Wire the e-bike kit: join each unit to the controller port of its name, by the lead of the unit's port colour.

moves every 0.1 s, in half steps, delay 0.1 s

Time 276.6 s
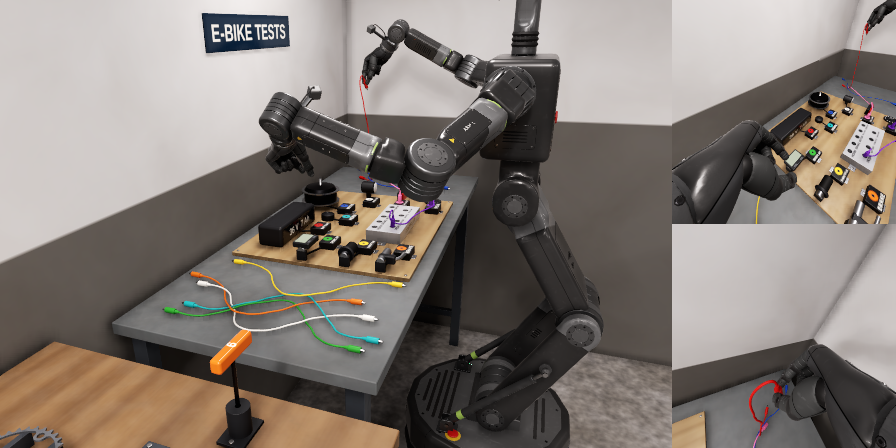C520 R527544769469594486460500591002t515534624i518557626m507545562r490543556l478542551e621535735 L480574548545582535563499422010t515471625i515436626m506456574r490460566l479461560e543561494

hold
hold
hold
hold
R506498499
R507498497
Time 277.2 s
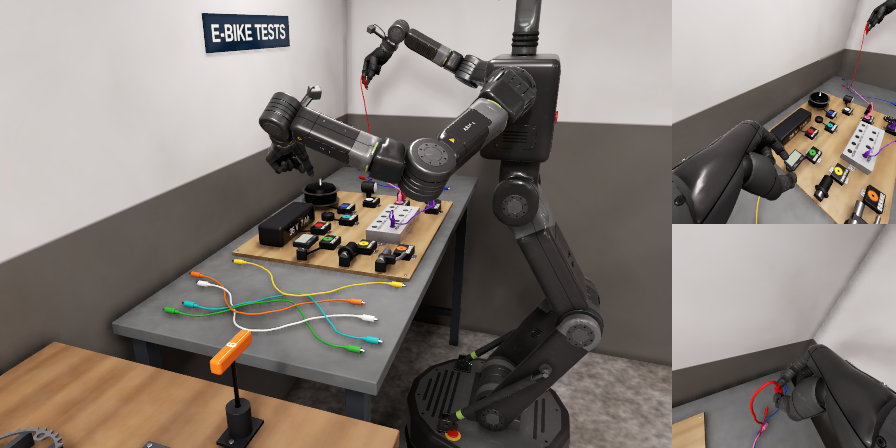C520 R527544769469594486460500592002t514535624i518557626m507545562r490543556l478542551e621535735 L480574548545582535563499422010t515471625i515436626m506456574r490460566l479461560e543561494

hold
Rt504514496i501485494
hold
hold
hold
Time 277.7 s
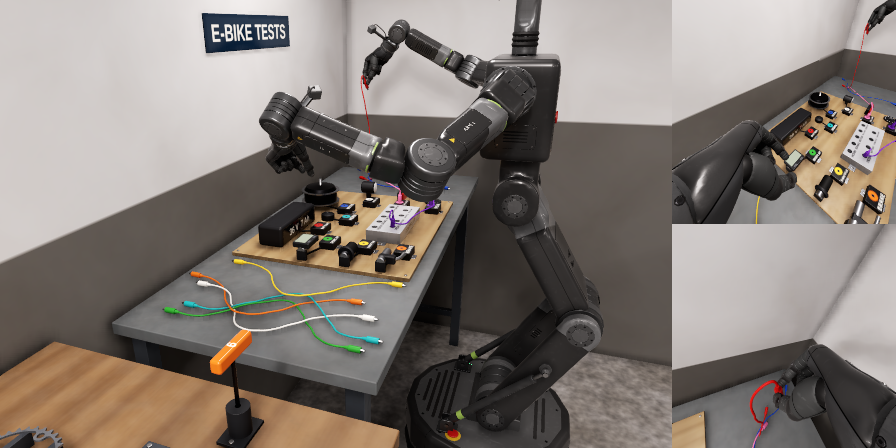C520 R528544769469594486460500592002t515534624i516556625m507545562r490543556l478542551e622535735 L480574548545582535563499422010t515471625i515436626m506456574r490460566l479461560e543561494

hold
R509484501499498502500
R514472504501494503500
R523454508500490504500
R530444510498488506500
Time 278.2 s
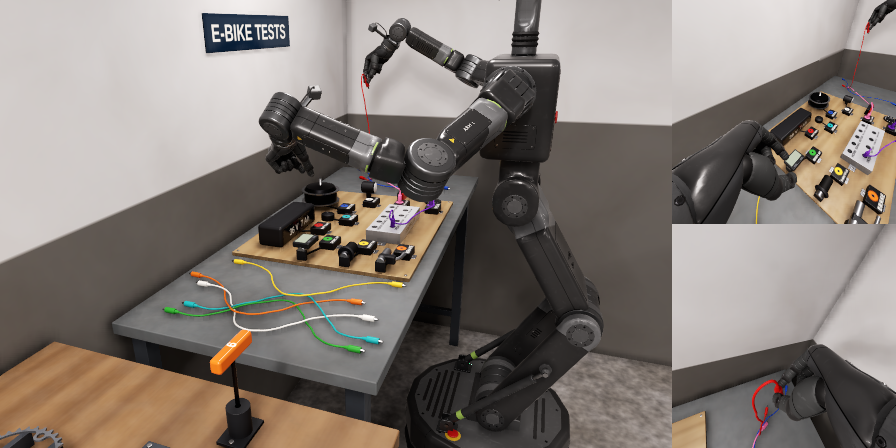C520 R529541770468594485457500590002t515534624i516556625m507545562r490543556l478542551e623534735 L480574548545582535563499422010t515471625i515436626m506456574r490460566l479461560e543561494

R534434510496486507500
R534434510496484507500
R533434507497482505500
R536436504497478505500
R536438499497476505500
